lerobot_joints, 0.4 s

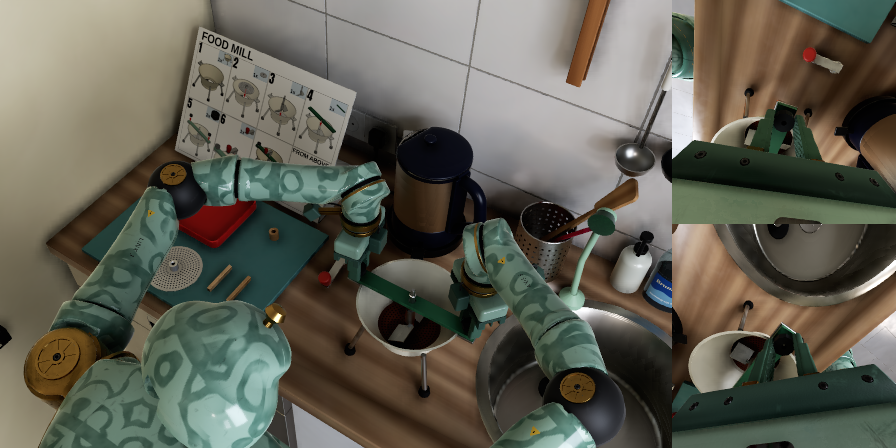R joints 115 25 -112 82 -99 94 -117, 538 -138 151, -1 0 -100, -63 -78 0, 25. L joints 107 19 -99 79 -112 104 123, 535 86 152, 0 0 -100, 99 13 0, 27. Torso joints 350. Base. Camera -131 -329 1186, 53 37 -76, 56 -83 -1
{"right_j1.pos": 114.5, "right_j2.pos": 24.7, "right_j3.pos": -111.9, "right_j4.pos": 82.2, "right_j5.pos": -99.3, "right_j6.pos": 94.3, "right_j7.pos": -117.0, "right_grip.pos": 23, "left_j1.pos": 106.7, "left_j2.pos": 18.9, "left_j3.pos": -99.5, "left_j4.pos": 78.6, "left_j5.pos": -111.9, "left_j6.pos": 104.3, "left_j7.pos": 123.3, "left_grip.pos": 24, "t1.pos": 349.9, "forward.pos": 0.0, "left.pos": 0.0, "turn_left.pos": 0.0}

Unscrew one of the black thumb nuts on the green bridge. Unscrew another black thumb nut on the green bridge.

{"right_j1.pos": 115.2, "right_j2.pos": 24.8, "right_j3.pos": -112.8, "right_j4.pos": 82.1, "right_j5.pos": -97.9, "right_j6.pos": 93.4, "right_j7.pos": -147.7, "right_grip.pos": 34, "left_j1.pos": 105.0, "left_j2.pos": 18.9, "left_j3.pos": -97.0, "left_j4.pos": 78.4, "left_j5.pos": -115.0, "left_j6.pos": 106.7, "left_j7.pos": 153.1, "left_grip.pos": 33, "t1.pos": 350.0, "forward.pos": 0.0, "left.pos": 0.1, "turn_left.pos": 0.0}
